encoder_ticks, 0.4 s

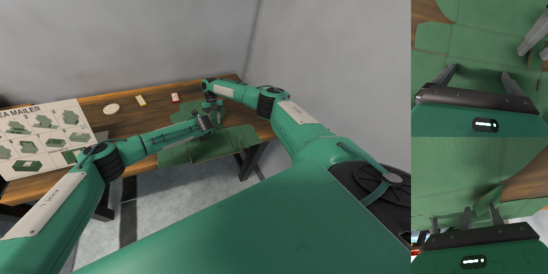R joints 70 29 -84 45 93 -103 25, 650 -322 817, -52 8 -85, -14 -99 0, 44. L joints 66 -10 -96 67 43 -73 78, 599 -208 798, 43 -6 -90, -14 -99 0, 110. Torso joints 661. Base. Head -24 52. Camera 123 -32 1445, 56 -25 -79, -40 -91 0
2839,2373,1095,2563,3107,871,2332,44,2802,1932,952,2806,2542,1222,2937,110,661,0,0,2048,1776,2639

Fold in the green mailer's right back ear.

2835,2366,1099,2552,3102,873,2327,44,2795,1930,950,2795,2545,1232,2931,110,660,0,0,2048,1777,2639
